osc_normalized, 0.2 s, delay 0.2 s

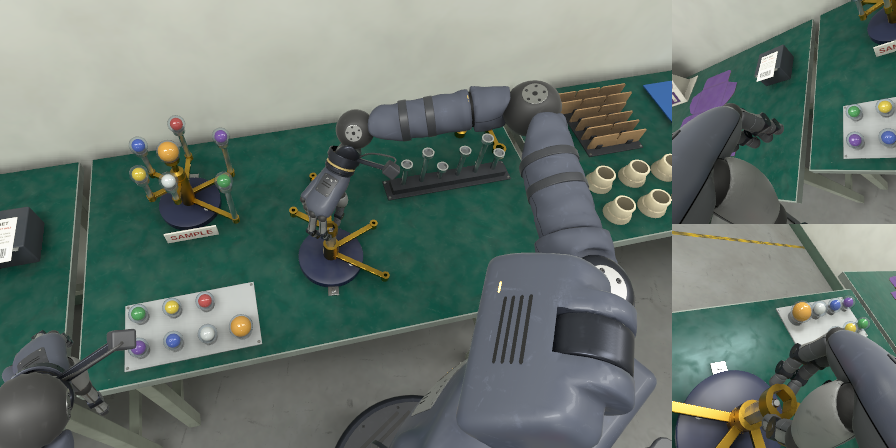R 503 -112 136, -7 -1 -100, -13 99 0, 23, tips 15 27 124, 24 64 125, 5 65 125, -11 43 56, -22 42 51. L 473 382 311, 0 0 -100, -100 0 0, 96, tips 15 12 123, 21 -106 124, 4 -106 125, -13 -107 122, -28 -104 102. Base. Camera 98 242 1008, 39 -36 -85, -67 -74 1

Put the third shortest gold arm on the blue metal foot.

[-0.003, -0.006, -0.020, 0.011, 0.004, 0.053, 0.83, 0.000, 0.000, 0.000, 0.000, 0.000, 0.000, 0.000, 0.000, 0.000, 0.000, 0.000, 0.000, 0.000, 0.000, 0.000, 0.000, 0.000, 0.000, 0.000, 0.000, 0.000, -1.00, 0.000, 0.000, 0.000, 0.000, 0.000, 0.000, 0.000, 0.000, 0.000, 0.000, 0.000, 0.000, 0.000, 0.000, 0.000, 0.000, 0.000, 0.000]
